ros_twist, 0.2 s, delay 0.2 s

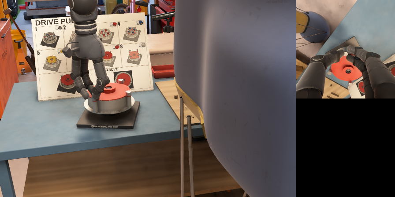R 541 287 118, 0 -1 -100, 84 54 -1, 5, tips 0 -15 177, 15 13 178, -15 13 178. Camera -428 410 534, 87 -26 -42, -30 -95 -2

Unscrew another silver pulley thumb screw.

twist: {linear: {x: -0.003, y: 0.000, z: 0.002}, angular: {x: 0.00, y: 0.00, z: 0.19}}
gripper: {position: 0.000}
thumb: {thumb_x: 0.000, thumb_y: 0.018, thumb_z: -0.006}
index: {index_x: 0.000, index_y: 0.007, index_z: -0.004}
middle: {middle_x: 0.000, middle_y: 0.006, middle_z: -0.004}
